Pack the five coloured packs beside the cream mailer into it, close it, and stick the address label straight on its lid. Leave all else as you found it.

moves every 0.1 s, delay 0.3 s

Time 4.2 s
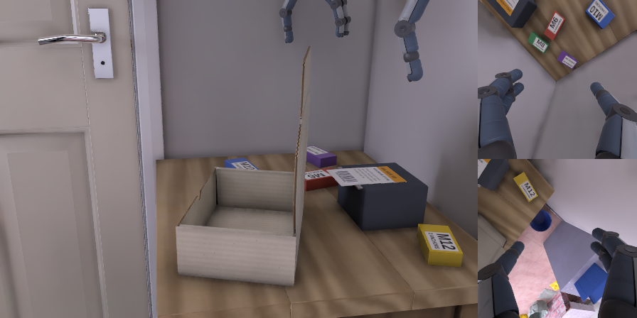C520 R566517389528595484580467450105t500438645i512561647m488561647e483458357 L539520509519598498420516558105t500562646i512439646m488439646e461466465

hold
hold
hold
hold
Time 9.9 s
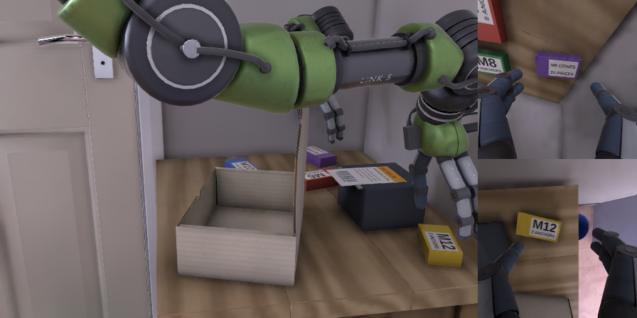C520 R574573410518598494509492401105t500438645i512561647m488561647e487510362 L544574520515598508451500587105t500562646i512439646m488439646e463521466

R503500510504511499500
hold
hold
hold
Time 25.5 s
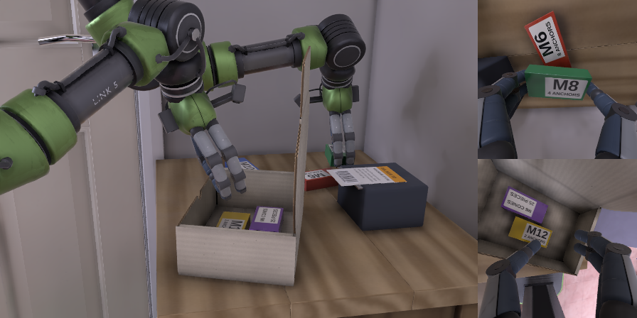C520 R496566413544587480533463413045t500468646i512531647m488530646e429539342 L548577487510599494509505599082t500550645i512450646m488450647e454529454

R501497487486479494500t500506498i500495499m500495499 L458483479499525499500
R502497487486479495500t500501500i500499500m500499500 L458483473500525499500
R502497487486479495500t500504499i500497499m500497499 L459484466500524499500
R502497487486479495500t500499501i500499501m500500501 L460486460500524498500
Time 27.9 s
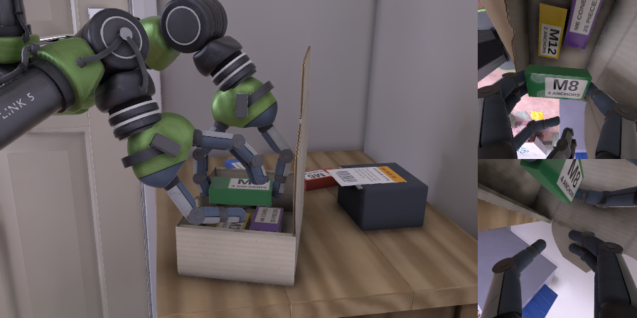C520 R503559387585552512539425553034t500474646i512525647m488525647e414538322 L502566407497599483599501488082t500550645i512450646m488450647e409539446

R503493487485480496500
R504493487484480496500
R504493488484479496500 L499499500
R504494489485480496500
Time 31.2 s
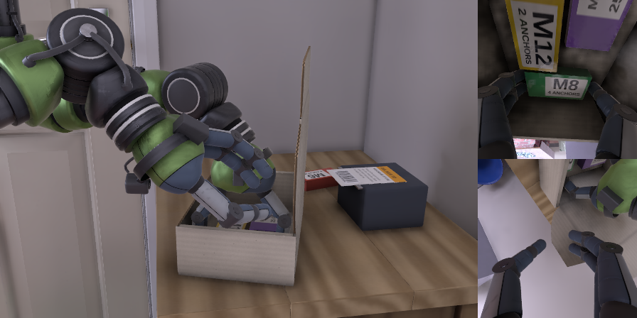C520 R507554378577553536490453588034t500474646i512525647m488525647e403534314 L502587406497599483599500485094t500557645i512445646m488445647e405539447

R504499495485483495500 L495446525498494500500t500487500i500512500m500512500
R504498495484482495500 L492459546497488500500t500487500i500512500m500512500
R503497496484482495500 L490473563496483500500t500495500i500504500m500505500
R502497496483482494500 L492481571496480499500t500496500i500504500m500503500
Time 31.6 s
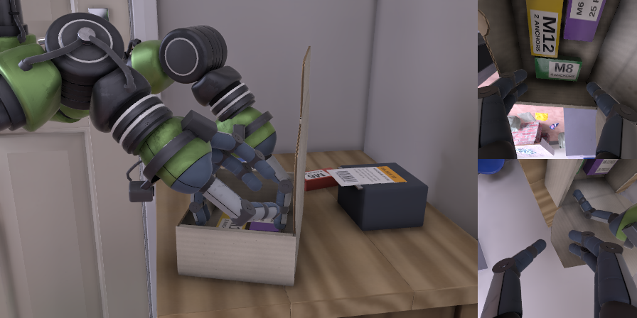C520 R509554377573554541475466590034t500474646i512525647m488525647e400534314 L502571407498598482599499487084t500551645i512450646m488449647e406539447

R502497496483482494500 L499487574496478500500t500496500i500504500m500503500
R501497495484483494500 L507492574497478500500t500497500i500502500m500502500
R501497494486485495500 L517498572499479501500t500493500i500505500m500506500
R501498494488487496500 L525504570501481501500t500498500i500501500m500501500
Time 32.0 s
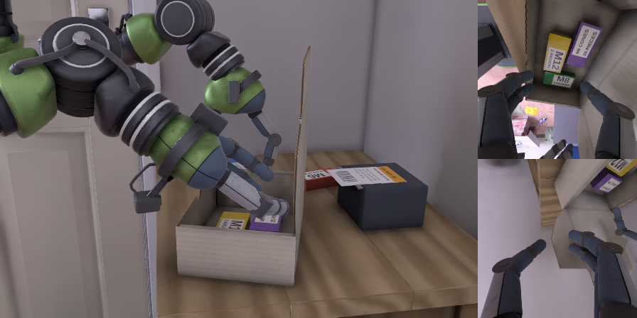C520 R510553376568558545455484588034t500474646i512525647m488525647e397533314 L499563428503597477600499507069t500543645i512457646m488456647e399539446

L533509567503483502500t500495500i500505500m500504500
L540514563505486502500t500502500i500500501m500501500
R500499499498498500500 L547517557506488502500t500503500i500499500
L553519551507490502500
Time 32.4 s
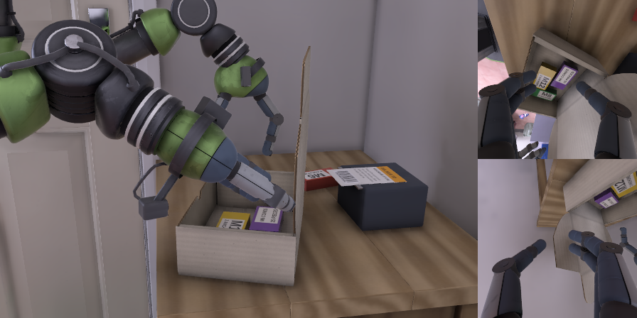C520 R510553375564561547442498581034t500474646i512525647m488525647e394532315 L505563450507597477596500528061t500538645i512460646m488460647e405539444

L558519544508492503500
L560518538508494503500
R499500500 L555516529508495502500
L547512522507497501500
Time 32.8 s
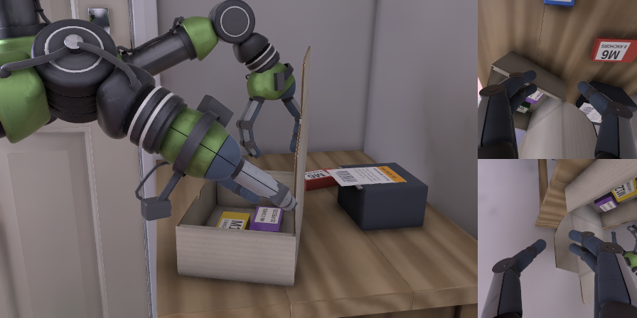C520 R510553374563562547440500580034t500474646i512525647m488525647e394532315 L521569468506598484592501539063t500541645i512460647m488460647e421539448

L531507513505498500500
hold
L506501502
hold
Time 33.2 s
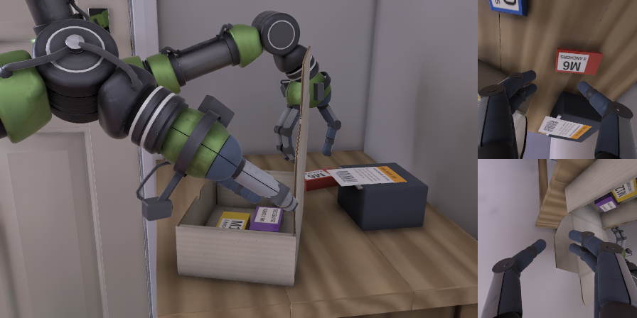C520 R510553375563562547441500580034t500474646i512525647m488525647e394532315 L536574476503600491590501543064t500541645i512460647m488460647e436536452

hold
hold
hold
L500499501501500500500t500504500i500496500m500495500
L500499502502500501500t500513500i500488500m500487500
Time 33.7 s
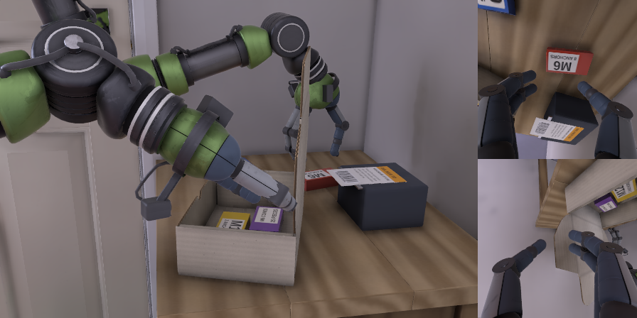C520 R510553375563562547441500580034t500474646i512525647m488525647e394532315 L538574477504600492590500543064t500541645i512460647m488460647e438535452

L501500504503500502500t500518500i500483500m500482500
L502500505504500502500
L503501507506500502500t500507500
L504501508507500503500
L504503508507500503500
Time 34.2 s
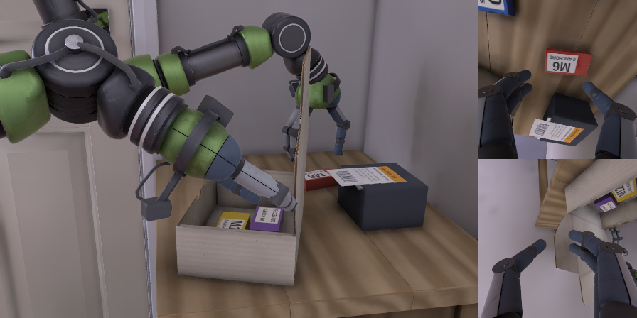C520 R510553375563562547441500580034t500474646i512525647m488525647e394532315 L538574478503600494590500543092t500555646i512446647m488446647e439535452

L504504507507500503500i500499500
L503506507506501502500
L503508506505501502500
L502510505504500502500
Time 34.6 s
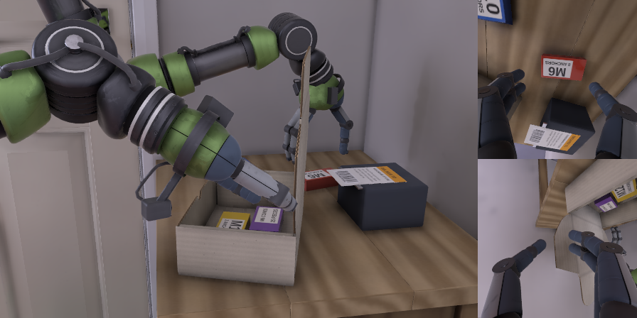C520 R510553375563562547441500580034t500474646i512525647m488525647e394532315 L539575481499600501590500543100t500560646i512442647m488442647e441534452

L501512504503500501500
L500515502
L500518501501500500500
L499521500
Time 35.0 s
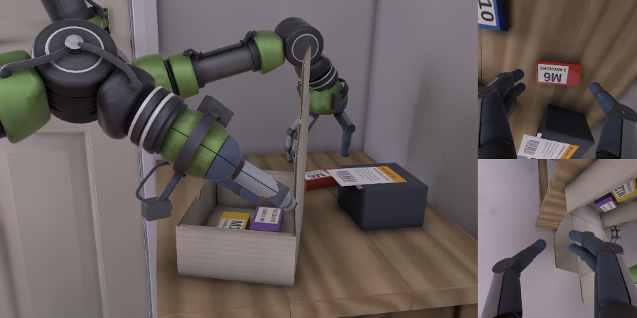C520 R510553375563562547441500580034t500474646i512525647m488525647e394532315 L540578483497600506590500543100t500560646i512442647m488442647e443534452

L499522500t500496500i500504500m500504500
L499520500t500488500i500512500m500512500
L499516500
L499510500t500497500i500503500m500503500
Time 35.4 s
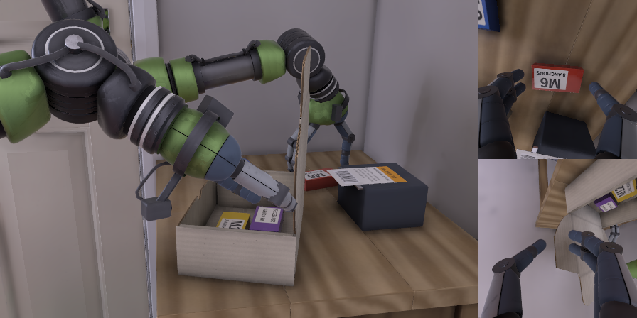C520 R510553375563562547441500580034t500474646i512525647m488525647e394532315 L540584483496600508590500543100t500559646i512442647m488442647e442534452

Lt500495500i500503500m500503500
Lt500491500i500506500m500506500
hold
Lt500488500i500510500m500510500
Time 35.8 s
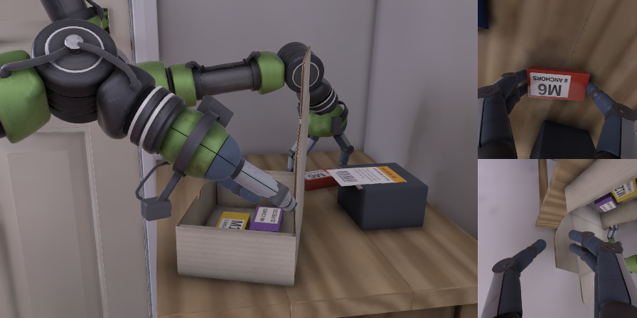C520 R510553374563562547441500580034t500474646i512525647m488525647e394532315 L540589483496600508590500543085t500552645i512449647m488449647e442534452

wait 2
L498485499
L495471497499500500500
L481460491496501499500
L464459483493501498500
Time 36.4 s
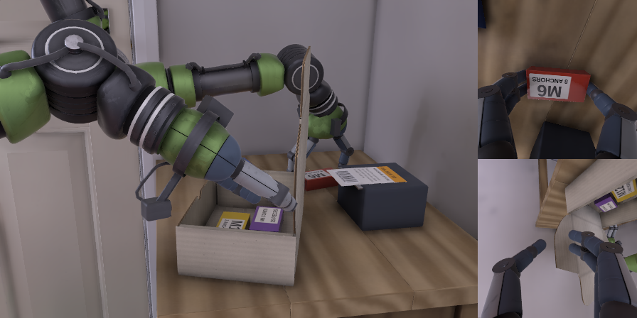C520 R510553375563562547441500580034t500474646i512525647m488525647e394532315 L540588483496600508590500543082t500550645i512450646m488451646e442534452

L449462478491501497500
L443465474490501496500
L442468468491503497500
L445471461493506498500
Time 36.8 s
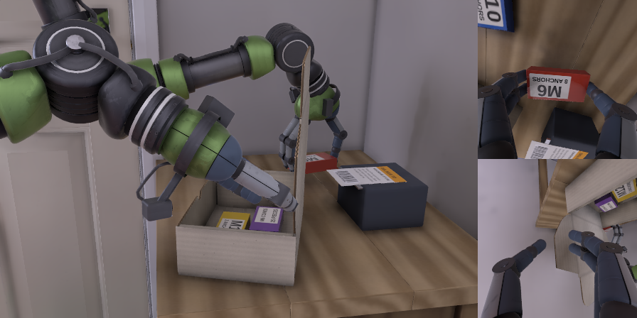C520 R510553375563562547441500580034t500474646i512525647m488525647e394532315 L532577479499600502591500542082t500550645i512450646m488451646e434536450

L450476452496509499500
L455480445498513499500
L462485439500516500500
L468489435502518501500
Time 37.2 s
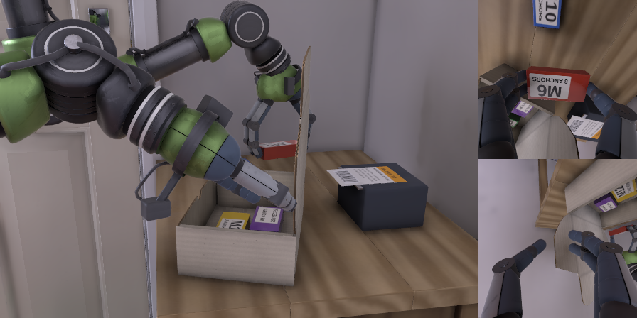C520 R510553375563562547441500580034t500474646i512525647m488525647e394532315 L514567465502600494593500536082t500550645i512450646m488451646e418539446

L474494431503519501500
L480498429504520501500
L485501427505520501500
L490504426506519501500
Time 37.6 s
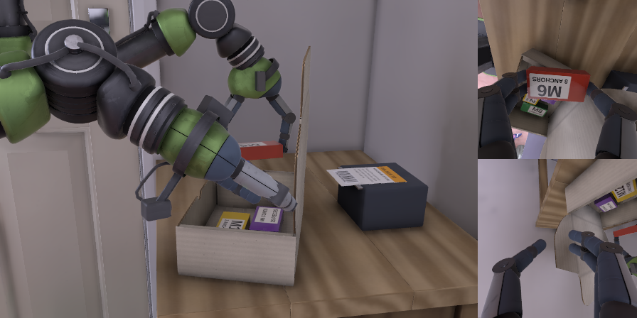C520 R510553374563562547441500580034t500474646i512525647m488525647e394532315 L505564447501600496598500521082t500550645i512450646m488451646e407539445

L493505426506518500500
L495506427506517500500
L496505436506514499500
L497504448505511499500
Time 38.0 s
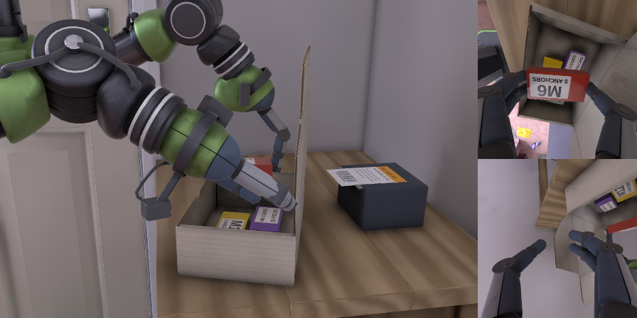C520 R510553374563562547441500580034t500474646i512525647m488525647e394532315 L502564424500600503600500500082t500550645i512450646m488451646e407539446

L497502466503507499500
L498501482
hold
L499500498499501500500
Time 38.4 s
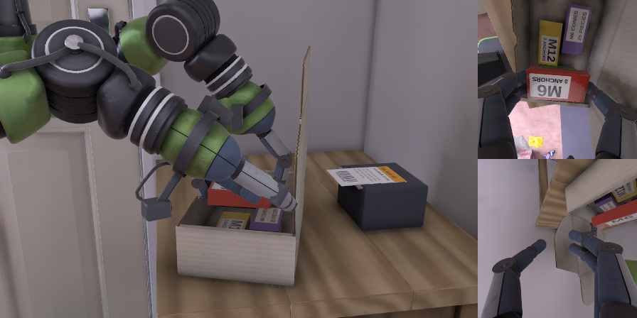C520 R510553374563562547441500580034t500474646i512525647m488525647e394532315 L502566407501600509599500486082t500550645i512450646m488451646e413539444

hold
hold
L500511501
L500524501
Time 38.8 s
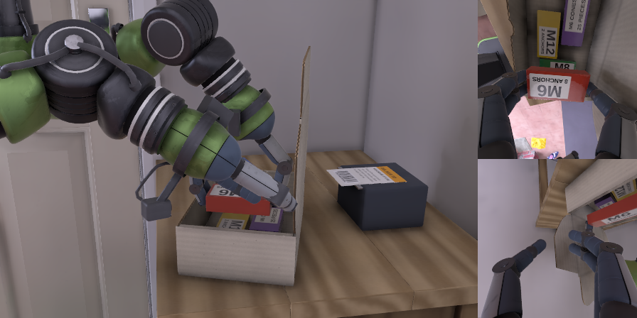C520 R510553374563562547441500580034t500474646i512525647m488525647e394532315 L502566405501600509599500485082t500550645i512450646m488451646e413539444

L499535501
L499538501
L499534501
L499527500t500491500i500507500m500507500
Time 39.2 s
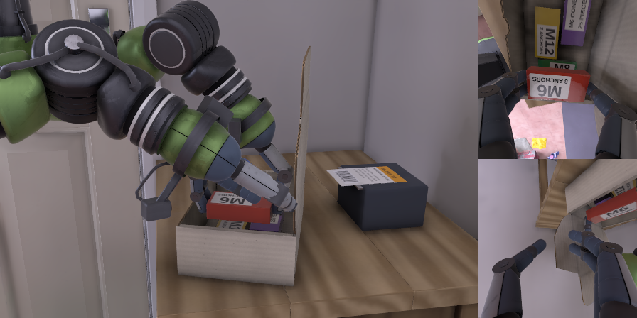C520 R510553374563562547441500580034t500474646i512525647m488525647e394532315 L502574405501600508599500485082t500550645i512450646m488451646e412539445

L499517500t500497500i500502500m500502500
Lt500501500i500499500m500499500
Lt500502500i500498500m500498500
Lt500503500i500497500m500497500
